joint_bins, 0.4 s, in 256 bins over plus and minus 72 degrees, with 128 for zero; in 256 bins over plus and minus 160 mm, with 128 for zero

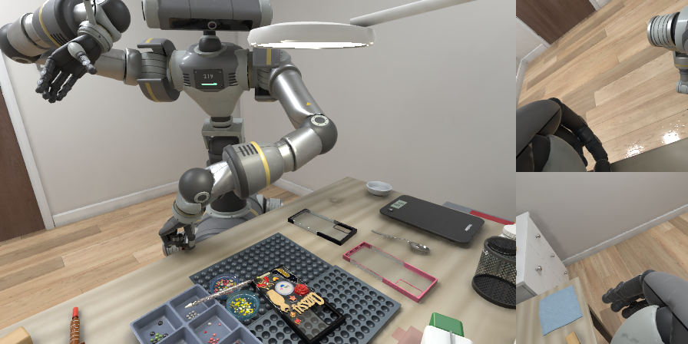R joints 132 54 -85 133 -116 102 -4, 603 -175 391, 71 38 -59, 20 -92 -35, 81, tips 13 -10 103, 18 89 104, 3 90 105, -11 90 102, -24 88 86. L joints 85 25 -88 87 -90 63 121, 561 -8 -5, 7 14 -99, 42 90 15, 0, tips 15 -34 88, 16 -45 91, 6 -37 56, -8 -35 50, -18 -34 45. Torso joints 175. Camera 1122 216 412, -93 -7 -35, -7 100 -1

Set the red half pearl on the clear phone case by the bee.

128 128 128 128 128 128 128 255 128 128 128 128 128 128 128 128 128 128 128 128 128 128 128 129 129 129 130 129 129 129 0 128 131 129 128 126 128 128 128 130 128 128 129 128 128 129 128
